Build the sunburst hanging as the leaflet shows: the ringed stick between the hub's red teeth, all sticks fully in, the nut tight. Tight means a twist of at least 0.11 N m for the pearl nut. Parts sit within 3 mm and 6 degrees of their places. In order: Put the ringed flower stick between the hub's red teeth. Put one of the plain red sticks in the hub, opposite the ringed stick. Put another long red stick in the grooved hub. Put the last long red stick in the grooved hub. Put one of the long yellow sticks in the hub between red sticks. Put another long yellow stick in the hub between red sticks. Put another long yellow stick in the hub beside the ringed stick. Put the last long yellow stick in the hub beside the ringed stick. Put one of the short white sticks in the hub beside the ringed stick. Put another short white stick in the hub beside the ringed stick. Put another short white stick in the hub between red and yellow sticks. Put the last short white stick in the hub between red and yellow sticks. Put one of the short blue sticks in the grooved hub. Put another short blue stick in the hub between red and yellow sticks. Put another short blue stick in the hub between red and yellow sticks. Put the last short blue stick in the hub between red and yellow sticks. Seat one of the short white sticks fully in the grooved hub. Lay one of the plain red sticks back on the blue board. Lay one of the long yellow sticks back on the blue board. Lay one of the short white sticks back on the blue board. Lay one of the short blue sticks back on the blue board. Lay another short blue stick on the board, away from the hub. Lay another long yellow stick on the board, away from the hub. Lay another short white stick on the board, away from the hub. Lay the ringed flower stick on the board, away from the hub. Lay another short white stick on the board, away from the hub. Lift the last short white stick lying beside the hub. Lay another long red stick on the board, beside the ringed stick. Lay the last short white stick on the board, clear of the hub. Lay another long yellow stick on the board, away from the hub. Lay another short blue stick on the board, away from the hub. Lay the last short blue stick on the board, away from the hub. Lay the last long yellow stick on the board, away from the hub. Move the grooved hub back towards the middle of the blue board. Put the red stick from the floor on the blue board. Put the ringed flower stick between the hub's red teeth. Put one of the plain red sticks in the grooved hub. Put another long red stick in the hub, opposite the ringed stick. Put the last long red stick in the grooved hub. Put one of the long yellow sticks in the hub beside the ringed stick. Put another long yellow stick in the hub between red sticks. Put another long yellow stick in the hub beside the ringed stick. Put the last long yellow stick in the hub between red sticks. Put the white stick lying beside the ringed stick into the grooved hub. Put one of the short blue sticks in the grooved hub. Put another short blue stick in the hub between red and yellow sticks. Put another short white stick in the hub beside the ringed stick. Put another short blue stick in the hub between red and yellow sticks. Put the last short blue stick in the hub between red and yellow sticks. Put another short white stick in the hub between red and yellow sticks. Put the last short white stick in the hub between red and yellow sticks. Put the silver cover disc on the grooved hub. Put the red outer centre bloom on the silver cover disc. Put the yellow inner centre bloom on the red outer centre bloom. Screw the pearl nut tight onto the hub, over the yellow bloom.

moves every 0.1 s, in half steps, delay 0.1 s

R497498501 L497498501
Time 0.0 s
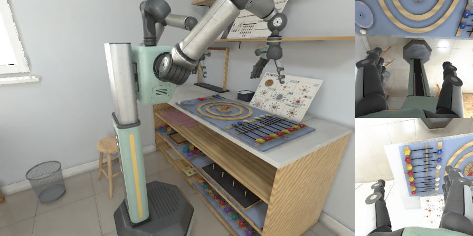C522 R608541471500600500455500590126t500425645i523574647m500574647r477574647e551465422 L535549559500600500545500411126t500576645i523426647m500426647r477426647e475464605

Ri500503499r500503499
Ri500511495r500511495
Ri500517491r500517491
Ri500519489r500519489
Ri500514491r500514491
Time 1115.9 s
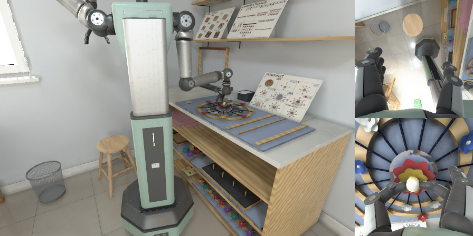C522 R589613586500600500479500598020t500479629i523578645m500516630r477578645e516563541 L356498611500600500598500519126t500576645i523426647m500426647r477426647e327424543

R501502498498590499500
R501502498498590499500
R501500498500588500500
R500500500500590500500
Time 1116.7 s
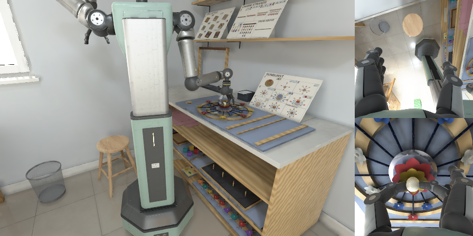C522 R589613585500600500594501535020t500479629i523578645m500516630r477578645e525561536 L356498611500600500598500519126t500576645i523426647m500426647r477426647e327424543

R500500500500590500500
R500500500500590500500
R500502500500588500500
R500502500500588500500
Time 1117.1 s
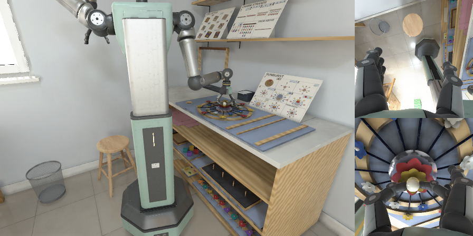C522 R589613585500600500597500477020t500479629i523578645m500517630r477578645e530559534 L356498611500600500598500519126t500576645i523426647m500426647r477426647e327424543

R500500500500590500500
R500500500500590500500
R502502501498588499500
R502500501498588499500
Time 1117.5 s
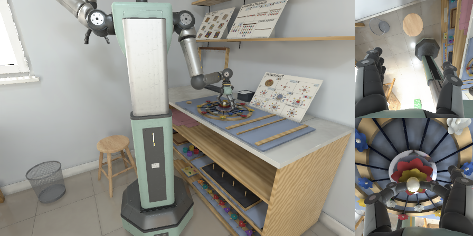C522 R589613585500600500561500421020t500479629i523578645m500517630r477578645e534558532 L356498611500600500598500519126t500576645i523426647m500426647r477426647e327424543

R500500500500590500500
R500502500500590500500
R502500501501590498500
R502500501501590498500
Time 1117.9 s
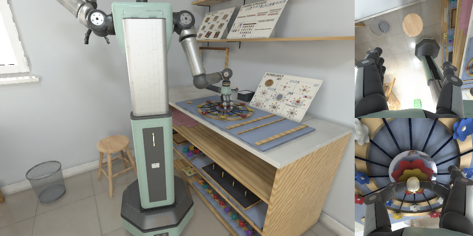C522 R588613586500600500498500400020t500479629i523578645m500517631r477578645e536557531 L356498611500600500598500519126t500576645i523426647m500426647r477426647e327424543

R502500501500588500500
R502500501500588500500
R502502499500590500500
R502502499500590500500
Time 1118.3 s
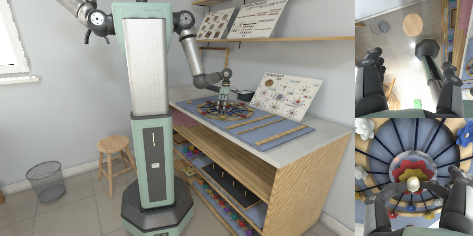C522 R588613586499600500436500423020t500479629i523578645m500517631r477578645e536557531 L356498611500600500598500519126t500576645i523426647m500426647r477426647e327424543

R502500499500588500500
R502500499500588500500
R502500499501582498500
R502500499501550498500
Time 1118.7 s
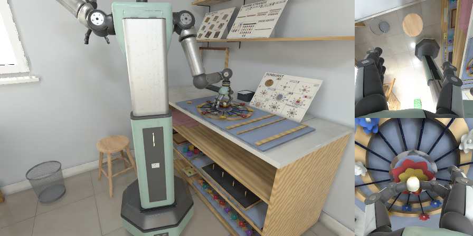C522 R588613586500600500402500478020t500479629i523578645m500517631r477578645e536557532 L356498611500600500598500519126t500576645i523426647m500426647r477426647e327424543

R501500498500518500500
hold
Rt500505497m500493497
Rt500503498m500496498
R501500498500496500500t500501500m500498500
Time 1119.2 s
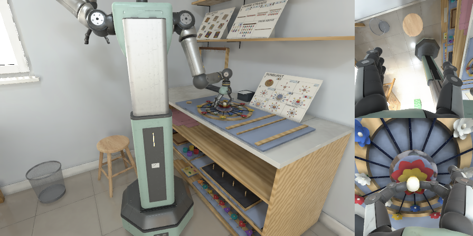C522 R588613586499600500401499486020t500479629i523578645m500517631r477578645e536557532 L356498611500600500598500519126t500576645i523426647m500426647r477426647e327424543

R501500498500490500500t500499500m500500501e486506506
R501500498500476500500m500501500e467512511
R499500498500458500500t500499500e451516517
R501500498500426500500t500499500m500501499e441518522
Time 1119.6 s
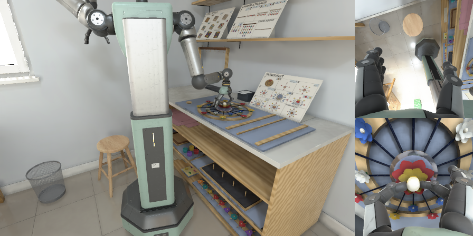C522 R588613586499600500404499472023t500478629i523578645m500519631r477578645e530559534 L356498611500600500598500519126t500576645i523426647m500426647r477426647e327424543

R501500498502398501500t500497500i500502499m500503499r500502499
R500500500502386501500t500496500m500504500
R500498500502382501500t500498500i500507497m500504500r500507497
R501500498500384500500
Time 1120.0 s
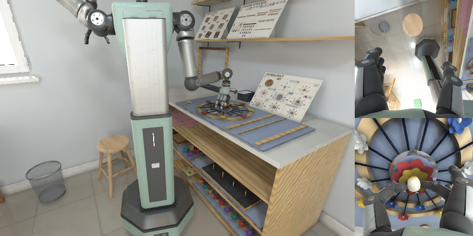C522 R588613586499600500450499413028t500475629i523579644m500521631r477579644e520562538 L356498611500600500598500519126t500576645i523426647m500426647r477426647e327424543

R501500496500384500500i500506497m500501500r500506497
R501500498502384501500i500511493r500511493
R498500499502384501500i500513492r500513491
R499500498502384501500i500514491r500513491
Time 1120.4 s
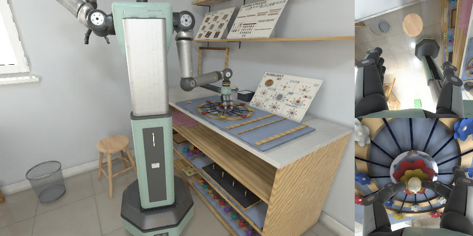C522 R588613586500600500536500407030t500475629i523589639m500523631r477589639e514563541 L356498611500600500598500519126t500576645i523426647m500426647r477426647e327424543

R501498498499384502500i500509493r500509494
R501500498499386502500i500505496r500506496
R501500498502388501500i500504497
R501500498502388501500r500501499
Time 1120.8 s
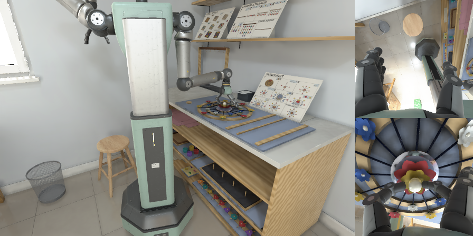C522 R588613586499600499595500468030t500475629i523599633m500523631r477601630e509563546 L356498611500600500598500519126t500576645i523426647m500426647r477426647e327424543

R501500498502386501500r500501499
R501500498501386502500r500502498
R501500498499386502500
R501500498500384500500r500503497
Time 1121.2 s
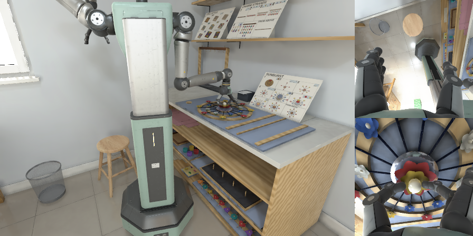C522 R588613586499600500586501551030t500475629i523602629m500523631r477600631e506563550 L356498611500600500598500519126t500576645i523426647m500426647r477426647e327424543

R501500498502382501500
R501500498501384502500
R500498500501384502500
R502498499499384502500
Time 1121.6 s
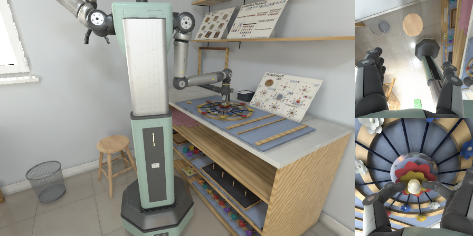C522 R588613586499600500502500600030t500475629i523603629m500523631r477600631e504563557 L356498611500600500598500519126t500576645i523426647m500426647r477426647e327424543

R502500499500384500500
R501500498502384501500
R501500498501386502500
R501500498499384502500
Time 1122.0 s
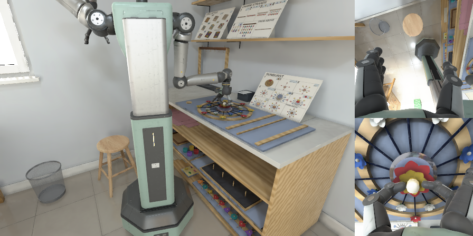C522 R588613586500600500432500573030t500475629i523603629m500523631r477600631e505563563 L356498611500600500598500519126t500576645i523426647m500426647r477426647e327424543

R500498500500388500500
R500498500502428501500
R501500498499474502500
hold
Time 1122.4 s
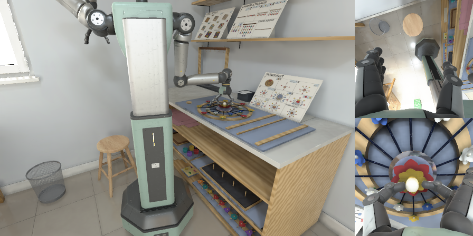C522 R588613586500600500401500517030t500475629i523603629m500523631r477600631e506562567 L356498611500600500598500519126t500576645i523426647m500426647r477426647e327424543

hold
Rt500501500m500499500r500502498
R505496497500504500500t500505500m500495500
R507492496
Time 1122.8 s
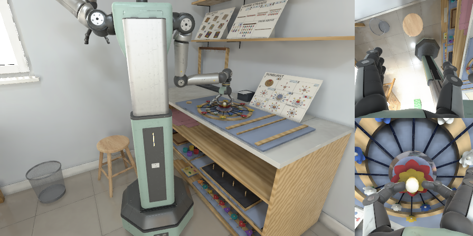C522 R588613586499600499401499516030t500475629i523603629m500523631r477600632e506562567 L356498611500600500598500519126t500576645i523426647m500426647r477426647e327424543

R505492497502508501500m500495500
R502496499500512500500t500503500m500495500
R502500499500528500500t500499500m500498499
R501500496501546498500t500501498i500497503m500494497r500501499
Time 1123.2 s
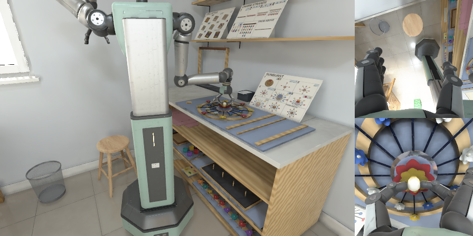C522 R589612586499600499403499524022t500479629i523603629m500519631r477600632e506562567 L356498611500600500598500519126t500576645i523426647m500426647r477426647e327424543

R501502498501566498500t500503497i500494505m500491495r500498502
R501502498500580500500t500504497r500494504
R502502499500586500500t500506498i500494505m500491496r500493505
R502502499498588499500i500494505r500494505
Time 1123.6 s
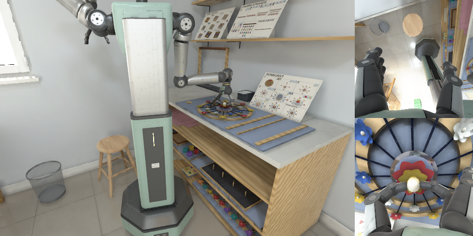C522 R589613586499600500429500570020t500479628i523597634m500517630r477595635e505563562 L356498611500600500598500519126t500576645i523426647m500426647r477426647e327424543

R502500499498588499500i500494505r500493504
R502502499501588498500i500493505r500493504
R502502499501588498500r500494504
R501502498500588500500r500493504
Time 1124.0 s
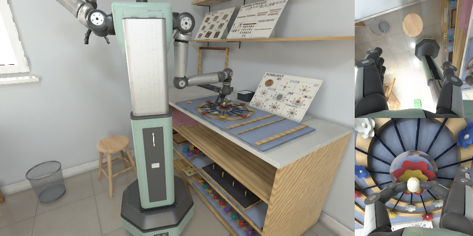C522 R589613586500600500488500599020t500479628i523591639m500517630r477587641e505563557 L356498611500600500598500519126t500576645i523426647m500426647r477426647e327424543

R502502499500588500500i500498501
R502502499500588500500i500498501r500497502
R502502499501586498500i500497501r500498501
R502502499499586498500i500497502
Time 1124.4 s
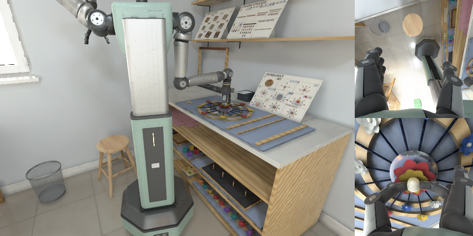C522 R589613586499600500553500585020t500479628i523587641m500517630r477582644e506563552 L356498611500600500598500519126t500576645i523426647m500426647r477426647e327424543

R502502499500588500500i500496502r500500499
R502502499500588500500i500495502r500499500
R502502499500588500500i500498501r500498500
R502502499500588500500i500497501r500497501
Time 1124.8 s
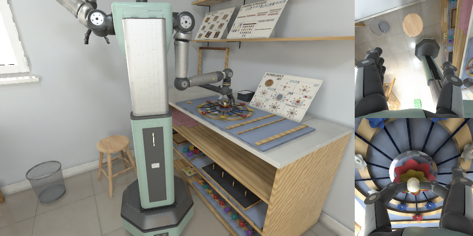C522 R589613586500600500594500534020t500479628i523582643m500517630r477581644e508563548 L356498611500600500598500519126t500576645i523426647m500426647r477426647e327424543

R502502499500588500500i500496502m500492497
R502502499498586499500i500497501
R502502499498588499500i500497501
R502502499500588500500
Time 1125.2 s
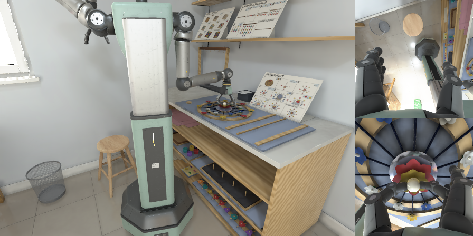C522 R589613586500600500592500460020t500479628i523579645m500517630r477578645e511563544 L356498611500600500598500519126t500576645i523426647m500426647r477426647e327424543

R502500499500588500500
R502502499500588500500
R502502499498588499500
R502500499498588499500
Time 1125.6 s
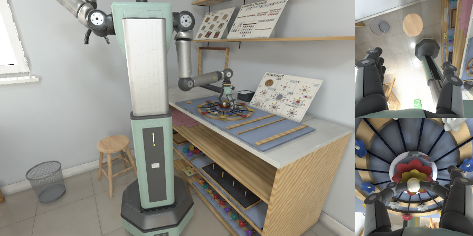C522 R589613586499600500554501416020t500479628i523577645m500517630r477578645e515563541 L356498611500600500598500519126t500576645i523426647m500426647r477426647e327424543

R502502499500588500500
R502502499500588500500
R502502499498588499500
R502502499498588499500
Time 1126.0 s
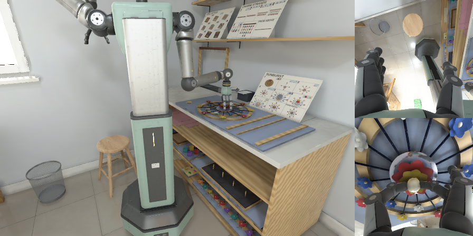C522 R589613586500600500490500401020t500480628i523577645m500517630r477578645e520562538 L356498611500600500598500519126t500576645i523426647m500426647r477426647e327424543

R504500499500586500500
R504502499500580500500
R502502499500550500500
R502500499500518500500
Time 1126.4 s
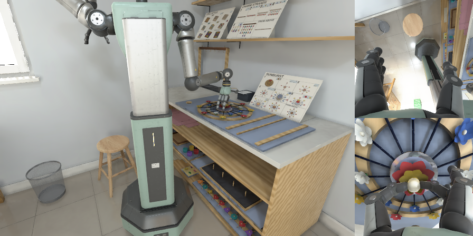C522 R589613586500600500434500425020t500480628i523577645m500517630r477578645e525561536 L356498611500600500598500519126t500576645i523426647m500426647r477426647e327424543

hold
hold
R502500499500496500500t500503499m500493498
R502500499500490500500t500501499m500497499
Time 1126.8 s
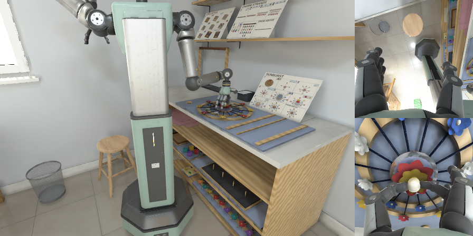C522 R589613586500600500431500427020t500480628i523577645m500517630r477578645e525561536 L356498611500600500598500519126t500576645i523426647m500426647r477426647e327424543

R503500497499474502500t500499500m500499500
R502500499499456502500m500501500
R502500499502426501500t500499500
R502498499502400501500t500499500m500501500
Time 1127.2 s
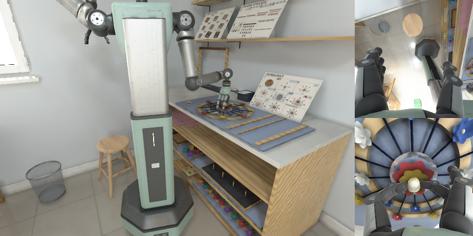C522 R589613586500600499452499412023t500479628i523577645m500519631r477578645e522561537 L356498611500600500598500519126t500576645i523426647m500426647r477426647e327424543

R501498498501388502500t500496500m500502499
R501496498499386502500t500496500m500503499
R500496500502384501500t500496500m500502499
R501498498502386501500t500499500i500508496m500502500r500508496
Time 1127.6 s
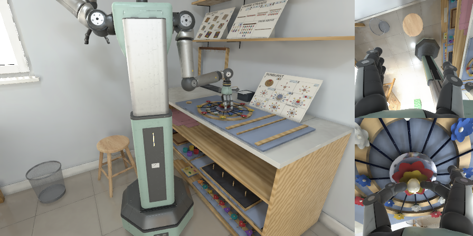C522 R589613586499600499534500406028t500476628i523577645m500521630r477578645e516562541 L356498611500600500598500519126t500576645i523426647m500426647r477426647e327424543

R501500498502388501500t500500501i500514492r500514493
R501500498502386501500i500514492r500514492
R501500498502386501500i500513491r500513491
R499500498500386500500i500510493r500512491
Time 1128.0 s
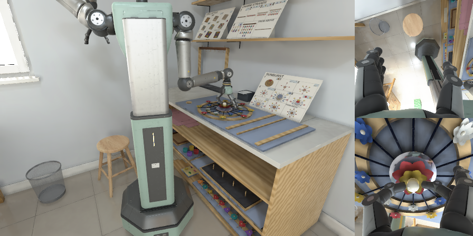C522 R589613586499600500594501465030t500475629i523590638m500522630r477591638e511563545 L356498611500600500598500519126t500576645i523426647m500426647r477426647e327424543

R501500498500388500500i500508495
R501500498499388502500i500505497r500506495
R501500498501388502500i500505496r500503498
R501500498501388502500
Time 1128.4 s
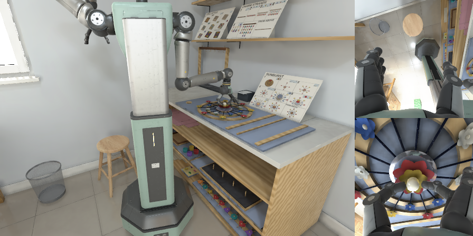C522 R589613586500600499587501549030t500475629i523600631m500523630r477601630e507563550 L356498611500600500598500519126t500576645i523426647m500426647r477426647e327424543

R501500498502388501500i500504497
R501500498502386501500
R501498498500388500500
R501498498499388502500i500501499
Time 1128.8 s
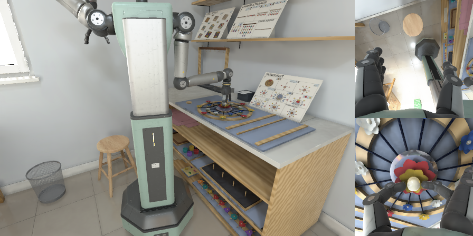C522 R589613586500600500520500598030t500475629i523602630m500523630r477603629e505563555 L356498611500600500598500519126t500576645i523426647m500426647r477426647e327424543

R501500498501388502500
R502500499501394502500
R500500500500436500500
R500500500500478500500
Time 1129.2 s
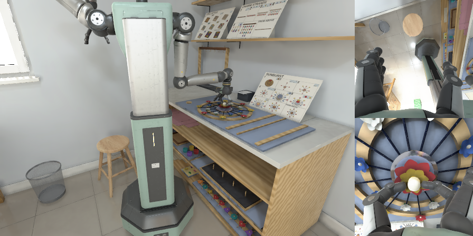C522 R589613586499600500444500583030t500475629i523603629m500523630r477602629e505563561 L356498611500600500598500519126t500576645i523426647m500426647r477426647e327424543

hold
hold
R501498496500502500500t500502500m500499500
R501498496500504500500t500505500m500496500
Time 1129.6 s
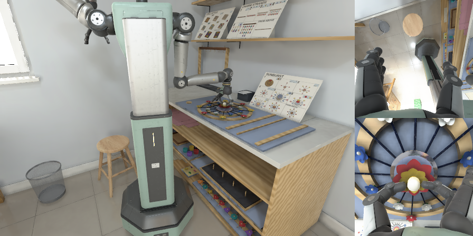C522 R589613586499600500441500581030t500475629i523603629m500523630r477602629e505563561 L356498611500600500598500519126t500576645i523426647m500426647r477426647e327424543

R501498496500504500500
R501498498500508500500t500504500m500496500
R501498498500514500500t500503500m500501500
R501500498500530500500t500499499m500498499
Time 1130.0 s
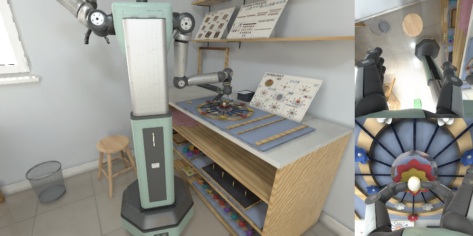C522 R589612585499600500445500584023t500479629i523603629m500520631r477602629e505563560 L356498611500600500598500519126t500576645i523426647m500426647r477426647e327424543

R501500498500548500500t500501499i500497503m500495498r500498502
R501502498500568500500t500503498i500494505m500490496r500494505
R501502498501580498500t500504498i500494505
R501502498499586498500t500505498i500494505m500491497r500494505
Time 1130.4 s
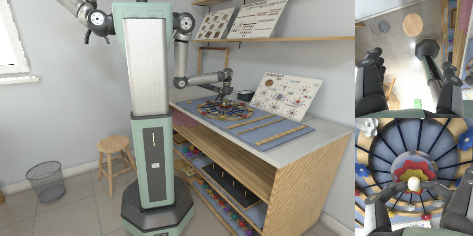C522 R589613585499600500484500599021t500479628i523599632m500518630r477599632e505563556 L356498611500600500598500519126t500576645i523426647m500426647r477426647e327424543

R501502498500588500500i500494505r500494505
R502502499500588500500t500505498i500494505r500494505
R502504499500588500500i500493505r500493505
R502504499501586498500
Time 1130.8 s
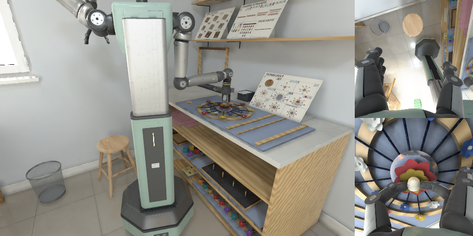C522 R589613585499600499549501587020t500480628i523593637m500518630r477593637e506563552 L356498611500600500598500519126t500576645i523426647m500426647r477426647e327424543

R502502499501586498500
R502500499500588500500i500498501m500492497r500497502
R502502499500588500500i500498501
R502502499498586499500i500497502
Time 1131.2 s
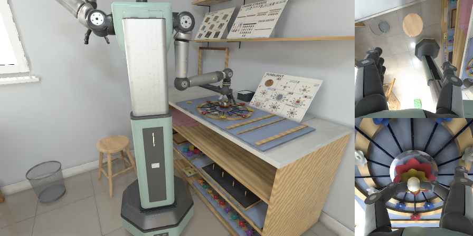C522 R589613585499600500592501538020t500480628i523588640m500518630r477588640e508563548 L356498611500600500598500519126t500576645i523426647m500426647r477426647e327424543

R502500499498588499500i500496502
R502502499501588498500
R502502499501588498500
R503500497500586500500i500498501
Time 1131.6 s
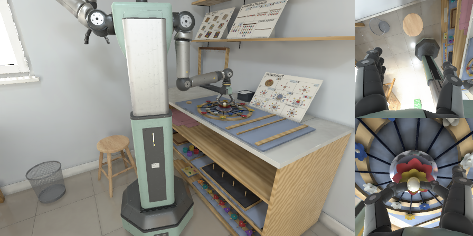C522 R589613585500600500596500473020t500480628i523584643m500517630r477587641e511563544 L356498611500600500598500519126t500576645i523426647m500426647r477426647e327424543

R503500497500588500500i500497501
R503502497498588499500
R502502499498588499500
R503500497501586498500i500497501
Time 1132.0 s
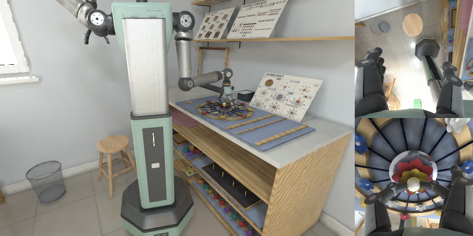C522 R589613585499600499558500419020t500479628i523581644m500517630r477587641e516562540 L356498611500600500598500519126t500576645i523426647m500426647r477426647e327424543

R503502497501586498500
R502502499500588500500
R502502499500588500500
R503500497500586500500
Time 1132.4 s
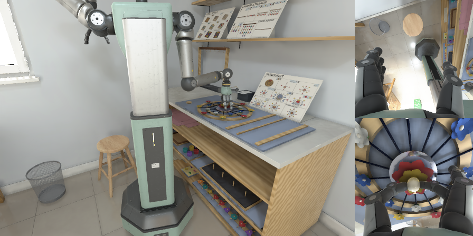C522 R589613585500600500495500400020t500479628i523578645m500517630r477587641e520562538 L356498611500600500598500519126t500576645i523426647m500426647r477426647e327424543

R503500497500588500500
R503502497500588500500
R502502499498586499500
R503502497498564501500
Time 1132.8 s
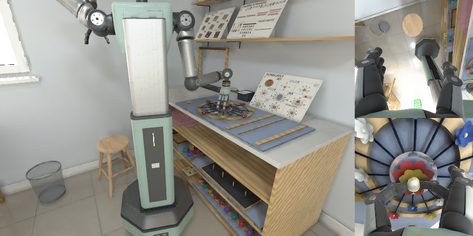C522 R589613585500600500429500430020t500480628i523578645m500517630r477587641e526560535 L356498611500600500598500519126t500576645i523426647m500426647r477426647e327424543

R503502497499528502500
hold
R501502498500500500500
hold
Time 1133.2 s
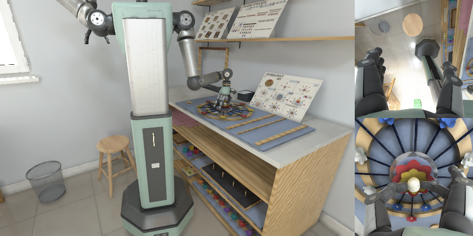C522 R589613585500600500420499440020t500480628i523578645m500517630r477587641e527560535 L356498611500600500598500519126t500576645i523426647m500426647r477426647e327424543

hold
R501500498
R501500496500496500500t500502499m500496498
R503500497502490501500t500499500m500499500e486504506
